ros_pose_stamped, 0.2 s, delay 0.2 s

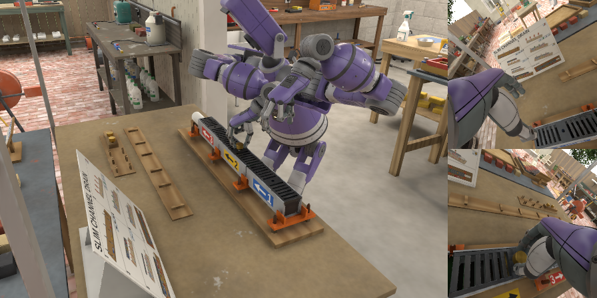R 380 95 136, 0 0 -100, 52 -85 0, 20, tips 14 29 124, 24 63 125, 6 63 125, -11 43 56. L 479 322 318, 0 0 -100, -99 17 0, 71, tips 15 -4 125, 24 -90 125, 6 -90 126, -10 -40 66. Base. Camera 1237 850 728, -63 -62 -47, -70 72 0
right_pose: {position: {x: 0.3803, y: 0.0952, z: 0.1360}, orientation: {x: -0.962, y: -0.272, z: -0.001, w: 0.001}}
right_gripper: {position: 0.0197}
right_thumb: {thumb_x: 0.0144, thumb_y: 0.0287, thumb_z: 0.1242}
right_index: {index_x: 0.0239, index_y: 0.0634, index_z: 0.1251}
right_middle: {middle_x: 0.0062, middle_y: 0.0635, middle_z: 0.1250}
right_ring: {ring_x: -0.0107, ring_y: 0.0433, ring_z: 0.0558}
left_pose: {position: {x: 0.4786, y: 0.3220, z: 0.3176}, orientation: {x: 0.644, y: -0.765, z: -0.001, w: 0.000}}
left_gripper: {position: 0.0714}
left_thumb: {thumb_x: 0.0153, thumb_y: -0.0036, thumb_z: 0.1247}
left_index: {index_x: 0.0242, index_y: -0.0900, index_z: 0.1254}
left_middle: {middle_x: 0.0064, middle_y: -0.0900, middle_z: 0.1255}
left_ring: {ring_x: -0.0098, ring_y: -0.0402, ring_z: 0.0660}
base: {forward: 0.0000, left: 0.0000, turn_left: 0.000}

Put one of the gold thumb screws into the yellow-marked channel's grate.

right_pose: {position: {x: 0.3814, y: 0.0958, z: 0.1361}, orientation: {x: -0.875, y: -0.483, z: -0.001, w: 0.001}}
right_gripper: {position: 0.0245}
right_thumb: {thumb_x: 0.0135, thumb_y: 0.0261, thumb_z: 0.1244}
right_index: {index_x: 0.0237, index_y: 0.0666, index_z: 0.1253}
right_middle: {middle_x: 0.0061, middle_y: 0.0665, middle_z: 0.1251}
right_ring: {ring_x: -0.0108, ring_y: 0.0434, ring_z: 0.0559}
left_pose: {position: {x: 0.4787, y: 0.3219, z: 0.3176}, orientation: {x: 0.644, y: -0.765, z: -0.001, w: 0.000}}
left_gripper: {position: 0.0717}
left_thumb: {thumb_x: 0.0154, thumb_y: -0.0030, thumb_z: 0.1247}
left_index: {index_x: 0.0242, index_y: -0.0902, index_z: 0.1253}
left_middle: {middle_x: 0.0064, middle_y: -0.0901, middle_z: 0.1255}
left_ring: {ring_x: -0.0099, ring_y: -0.0402, ring_z: 0.0661}
base: {forward: -0.0002, left: -0.0001, turn_left: 0.000}
